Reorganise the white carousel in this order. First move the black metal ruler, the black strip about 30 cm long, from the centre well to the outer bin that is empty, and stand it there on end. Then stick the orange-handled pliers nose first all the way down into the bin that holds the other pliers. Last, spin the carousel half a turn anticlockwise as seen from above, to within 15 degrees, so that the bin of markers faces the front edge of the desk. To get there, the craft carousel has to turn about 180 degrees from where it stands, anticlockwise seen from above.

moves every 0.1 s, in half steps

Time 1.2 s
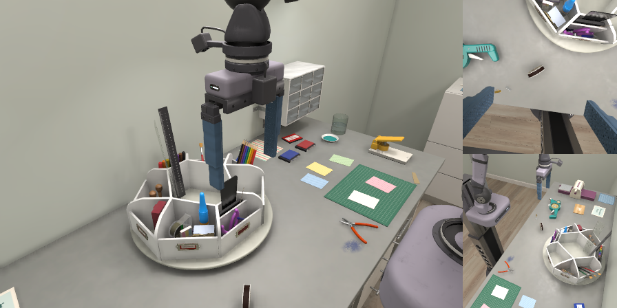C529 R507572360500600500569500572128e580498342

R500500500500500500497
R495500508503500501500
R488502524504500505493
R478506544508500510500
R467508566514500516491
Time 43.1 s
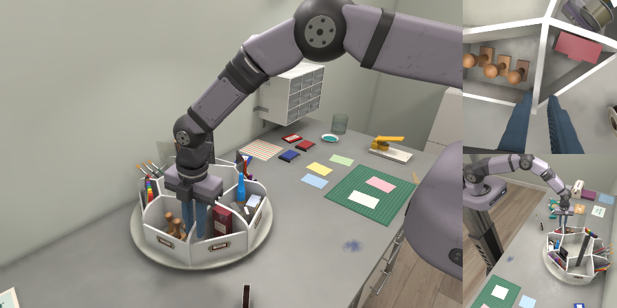C529 R477636386495600502590505457022e534515364

R527500503501486497500
R527500503500486500500
R527500503500486500500
R527498503499486498500
R527500505501486497500
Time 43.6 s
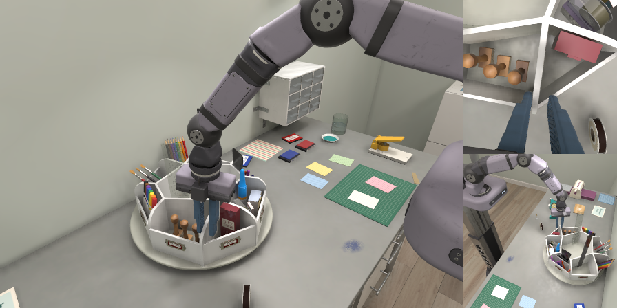C529 R484636387496600502595504469022e536510365

R525500505501484497500
R525500505499484498500
R526500507499486498500
R526500507499486498500
R524500508500486500500
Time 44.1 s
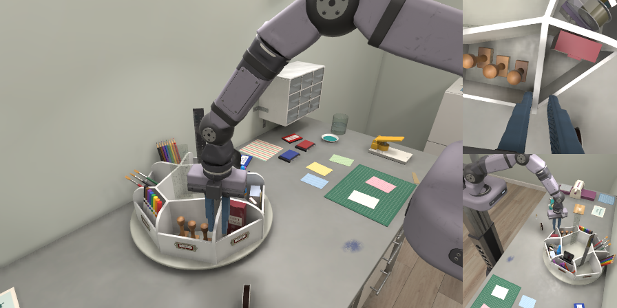C529 R491636389497600501598503483022e538507367

R525500510502486499500
R525500510501486497500
R523498511499484498500
R523500511499484498500
R524500512499486498500
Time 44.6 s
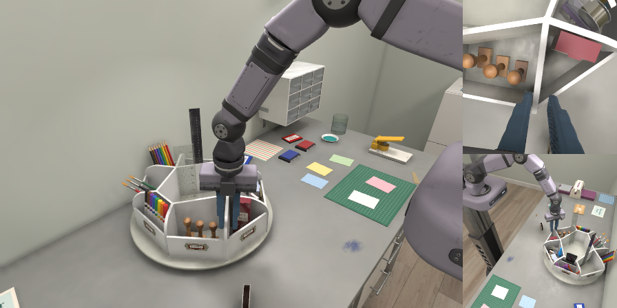C529 R497636392498600501600502497022e540504369

R524500512500486500500
R522500513500486500500
R522500513499486498500
R519500512501488497500
R517500511502488499500
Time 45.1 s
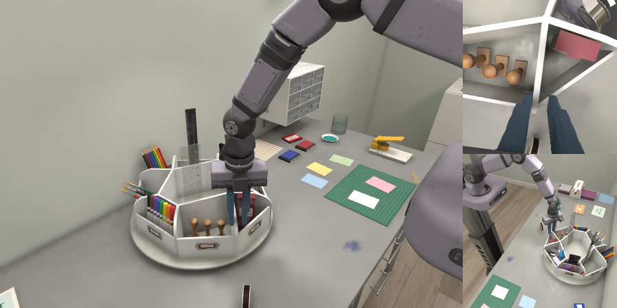C529 R503636395499600501600501510022e543503372

R515500512500490500500
R514500510499490498500
R514500508499492498500
R512500508500492500500
R509500507500494500500
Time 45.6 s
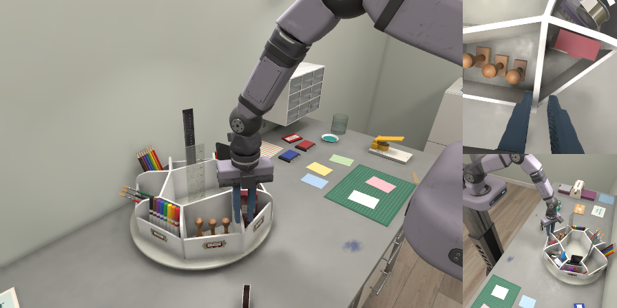C529 R507636398499600501598501519022e544502374

R507500506500494500500
R504500505
R504500505500498500500
R503500503500498500500
R503500503500498500500
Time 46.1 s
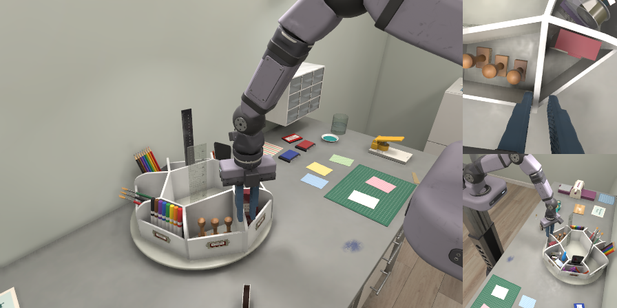C529 R508636399499600501597501522022e545502374

R503500501500498500500
hold
hold
R501500502
R501500504500498500500
hold
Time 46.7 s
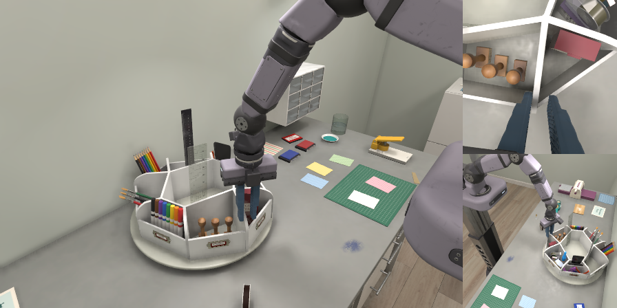C529 R509636399499600501597501524022e545502375

R503500501
R503500501500498500500
R503500501
R503500501
R503500501499498498500
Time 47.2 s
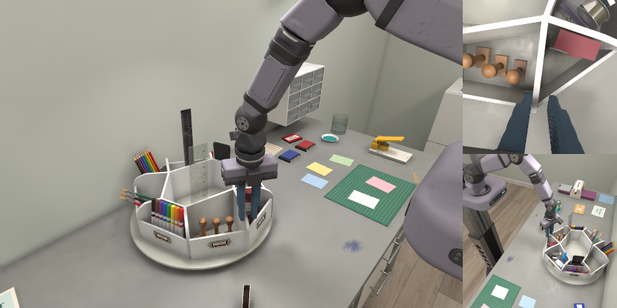C529 R510636400499600501597501525022e546502375

R503500501
R501500502500498500500
R501500504
hold
R503500503500498500500
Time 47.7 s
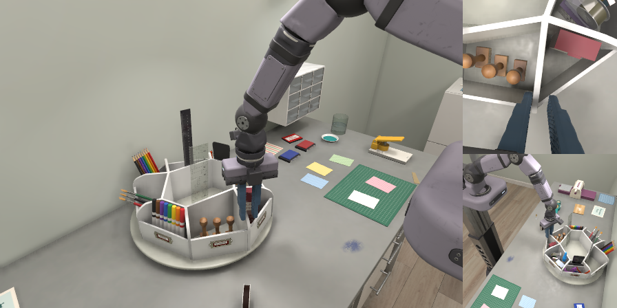C529 R510636400499600500596501526022e546502376

R503500503
R504500505500496500500
R506500504500494500500
R507500508500494500500
R510500509500494500500
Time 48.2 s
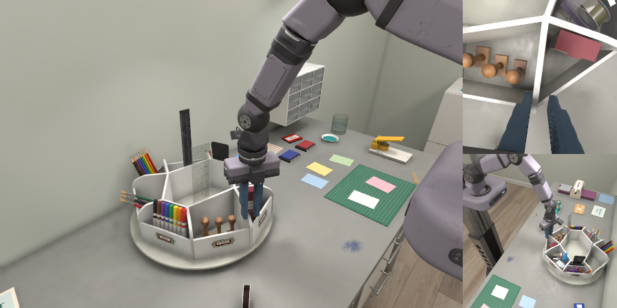C529 R512636402499600500595501531022e546502376

R511500513500492500500
R514500514502490499500
R514500516501488497500
R515500518499486498500
R517500522500484500500
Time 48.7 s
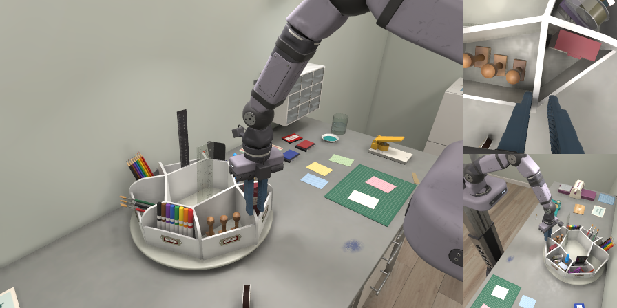C529 R515636406500600500591500541022e548502379

R517500523500484500500
R517498523500484500500
R515500524500484500500
R513500525500484500500
R513500525500484500500
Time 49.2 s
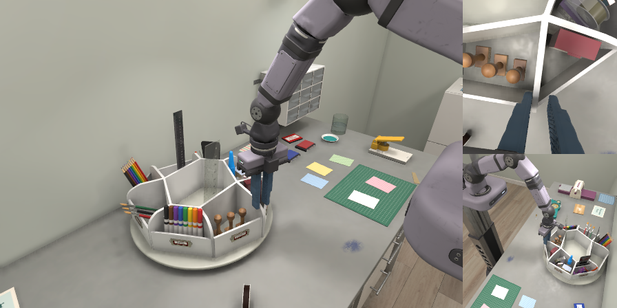C529 R519636413499600500584500555022e551502383

R513500525500484500500
R513500525502486499500
R511500524502486499500
R510500526500484500500
R510500526500484500500
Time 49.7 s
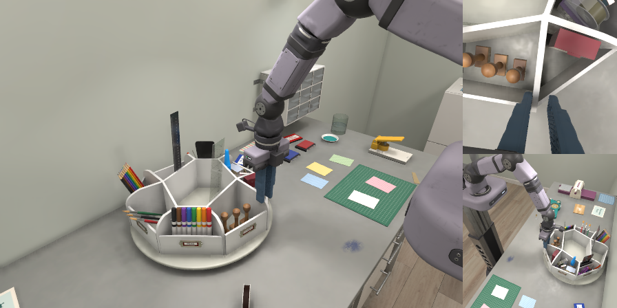C529 R523636420500600500575500566022e554503386

R510500526500484500500
R508500527500484500500
R508500527502484499500
R506500528503486501500
R506500528500486500500
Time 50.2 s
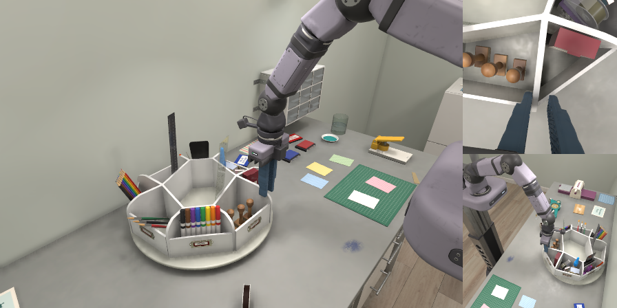C529 R525636427499600501565500576022e556505389

R506500528500484500500
R503500526500484500500
R503500526502484499500
R503500526502484499500
R502500527500484500500
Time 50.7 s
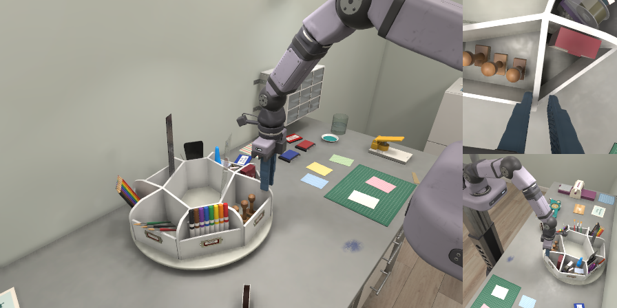C529 R526636434499600501552499585022e558508392

R500500530500486500500
R500500528501486502500
R499500526503486501500
R500500523502486499500
R499500520500488500500
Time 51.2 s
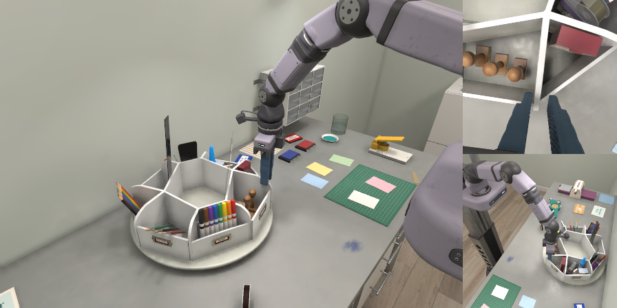C529 R526636441499600501540499592022e559512395

R499500520500490500500
R498500518500492500500
R497502514502492499500
R498500511502492499500
R498500511500494500500
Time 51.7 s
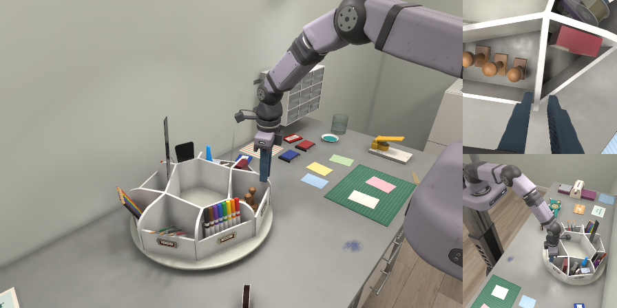C529 R525635445499600502533499594022e559515396

R498500511500494500500
R498500507
R498500507500496500500
hold
R500500504500498500500
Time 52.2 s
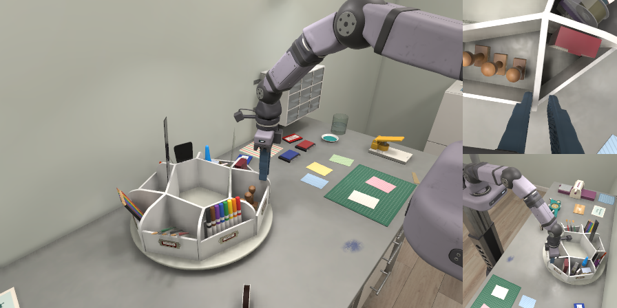C529 R525636447499600501529499596022e560518397

hold
hold
hold
R499500503500498500500
hold
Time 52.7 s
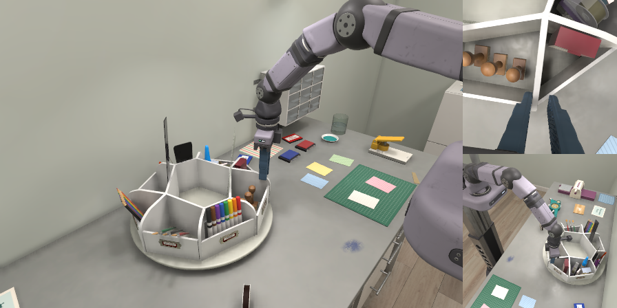C529 R525635448499600502528499596022e560518397

R499500503
R501500502500498500500
R500500504500496500500
R498500507500496500500
R497500510500496500500
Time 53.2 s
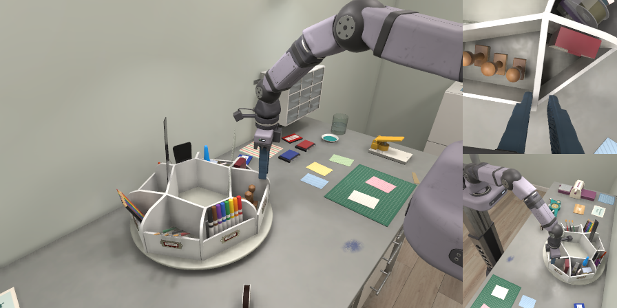C529 R524635449499600501526499597022e560519397

R498500511500494500500
R497500514500492500500
R497500516500492500500
R495500517502490499500
R495500517502490499500
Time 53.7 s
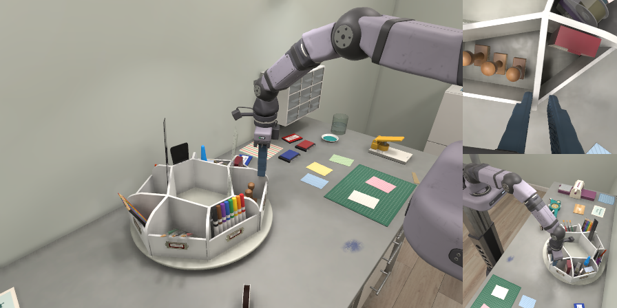C529 R523635453499600502518498598022e560523398

R495502515500492500500
R495500515500492500500
R494500513500492500500
R495500510501494502500
R496500508501496502500
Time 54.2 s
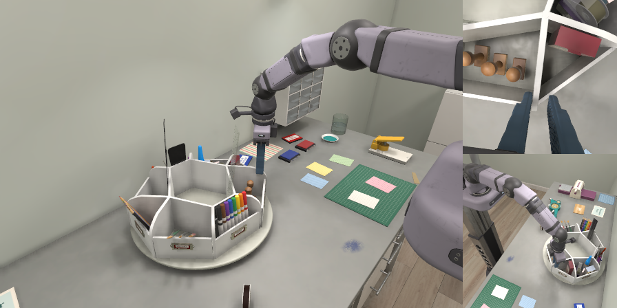C529 R522635456498600502512499599022e560528399

R496500508500496500500
R496500508500496500500
R498500505500496500500
R500500504
R499500503500498500500
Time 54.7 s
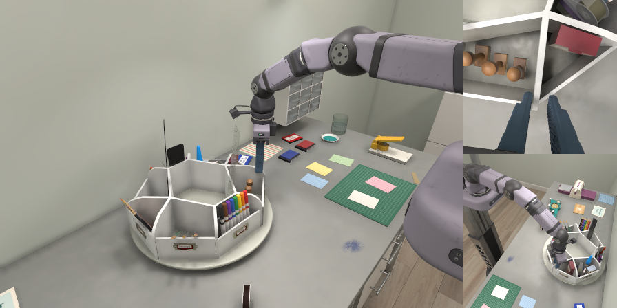C529 R522635458499600501508499600022e560531399

R499500503
hold
hold
hold
R499486498
R500470496
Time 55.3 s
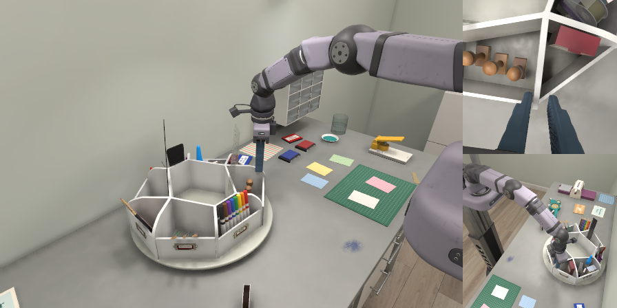C529 R521633458498600502508499600022e560530399

R502446495
R511430494500500500510
R526420495
R543418495499500498536
R559424487
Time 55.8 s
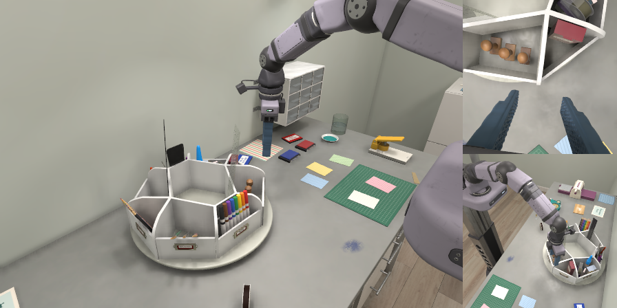C529 R528614456499600502508498600060e564511397

R568434475500500500522
R564444470
R554452474497500499508
R541466483
R527480488
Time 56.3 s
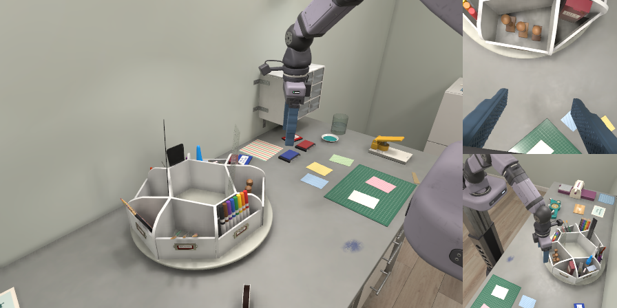C529 R542601450498600502508498600090e573491391

R512490493
R504496499
hold
hold
hold
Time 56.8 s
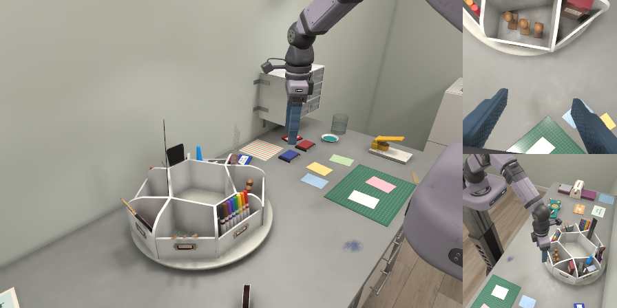C529 R544601449499600501508499600090e574490390

hold
hold
hold
hold
hold
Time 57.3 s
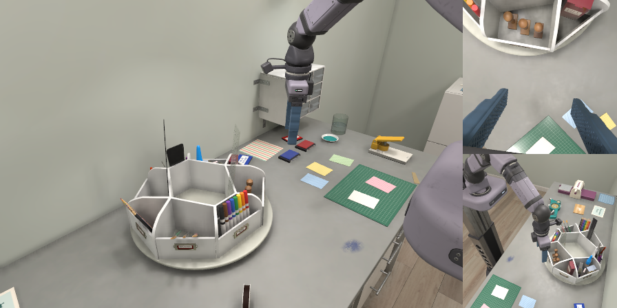C529 R543601449499600501508499600090e574490390

hold
hold
hold
hold
hold
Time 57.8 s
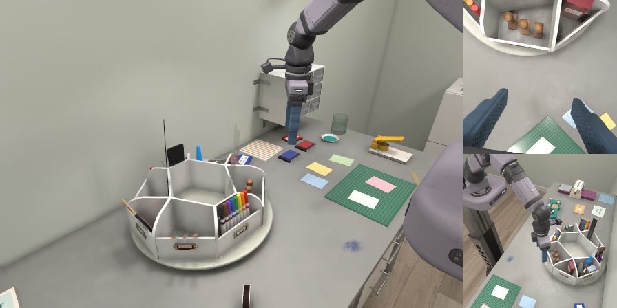C529 R543601449499600501508499600090e574490390

done
